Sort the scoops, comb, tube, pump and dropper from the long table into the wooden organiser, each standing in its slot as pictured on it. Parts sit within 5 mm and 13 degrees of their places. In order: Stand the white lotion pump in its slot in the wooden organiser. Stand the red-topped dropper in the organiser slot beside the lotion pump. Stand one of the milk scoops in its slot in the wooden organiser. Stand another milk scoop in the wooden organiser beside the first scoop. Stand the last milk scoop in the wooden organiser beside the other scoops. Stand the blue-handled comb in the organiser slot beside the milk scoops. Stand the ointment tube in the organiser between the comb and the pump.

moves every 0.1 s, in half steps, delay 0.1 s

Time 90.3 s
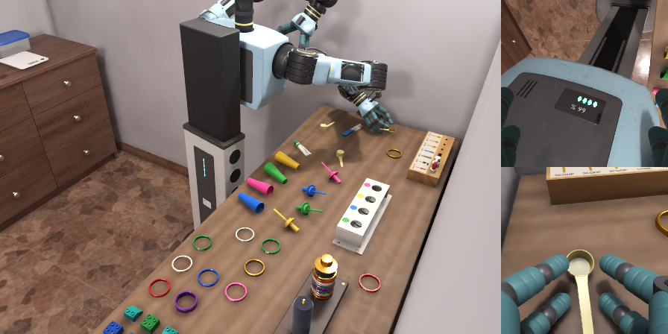C536 R640711614564553445435500424024t519480631i519520631m481520631r481480631e606642579 L534629610442580487564536432112t519566631i519434631m481434631r481566631e507588666

R503452495509498511500t500494500i500506500m500506500r500494500
R508462493515496521500t500492500i500508500m500508500r500492500
R512476490521496527500
R515488487523496533500
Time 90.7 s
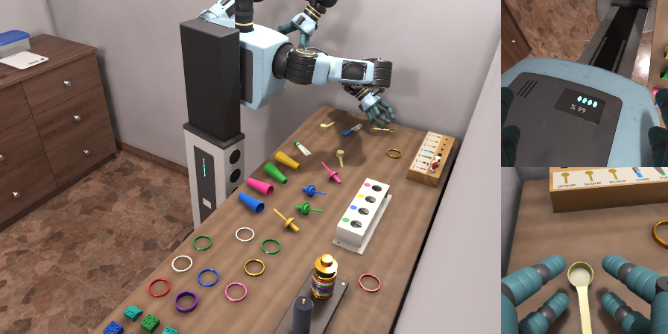C536 R640705613562559448436500423032t519476631i519524631m481524631r481476631e608637574 L534629610442580487564536432112t519566631i519434631m481434631r481566631e507588666

R516494488527496535500
R518496487528496536500
R518496487528494536500
R518496487528494536500
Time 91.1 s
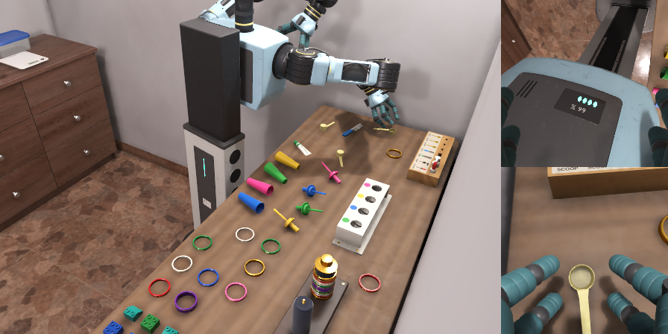C536 R643704611550576459438498421040t519472631i519528631m481528631r481472631e610634563 L534629610442580487564536432112t519566631i519434631m481434631r481566631e507588666

R517496486528494536500
R517496486528494536500
R518496487528494536500
R518496487528494536500
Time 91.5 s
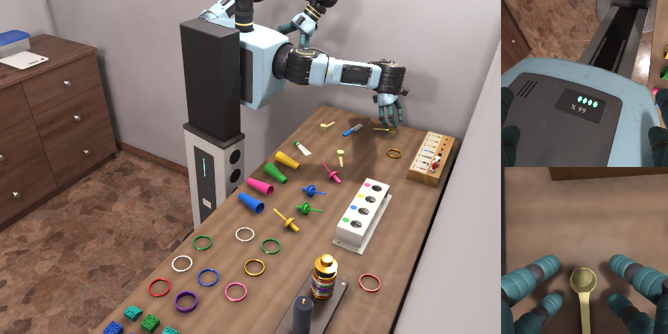C536 R646704610534590473441498419040t519472631i519528631m481528631r481472631e610632553 L534629610442580487564536432112t519566631i519434631m481434631r481566631e507588666

R518498487528496536500
R518498487529496533500
R515498487526496530500
R512498490522496526500
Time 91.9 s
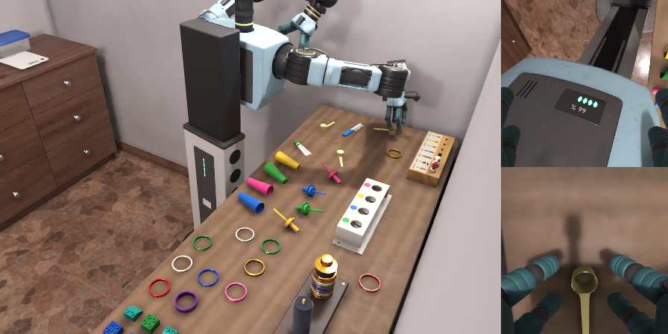C536 R648704608517598487444498417040t519472631i519528631m481528631r481472631e609631547 L534629610442580487564536432112t519566631i519434631m481434631r481566631e507588666

R509498492517496520500
R505498496510498512500
hold
R499498498503500503500
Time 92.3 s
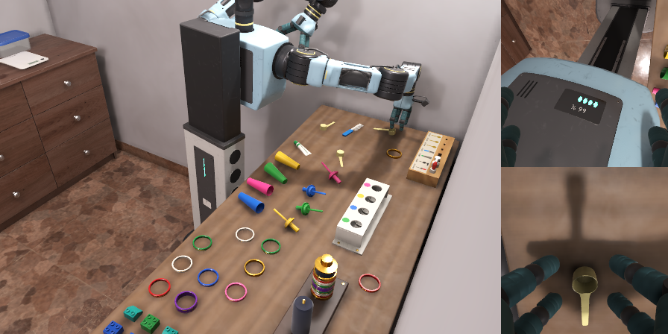C536 R651704607502600499446500416040t519472631i519528631m481528631r481472631e609632545 L534629610442580487564536432112t519566631i519434631m481434631r481566631e507588666

hold
hold
hold
R494516500
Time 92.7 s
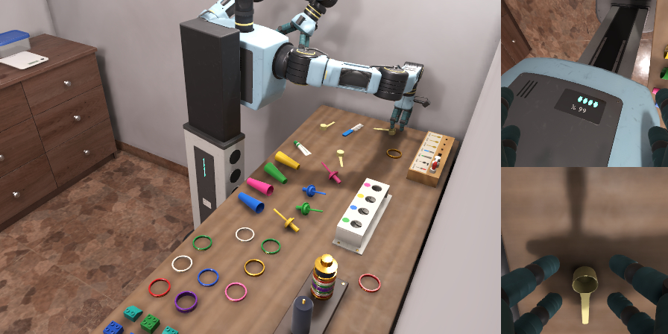C536 R651704607500600500446500416040t519472631i519528631m481528631r481472631e609632545 L534629610442580487564536432112t519566631i519434631m481434631r481566631e507588666

R494532500
R496544501
R497546500
R497538500
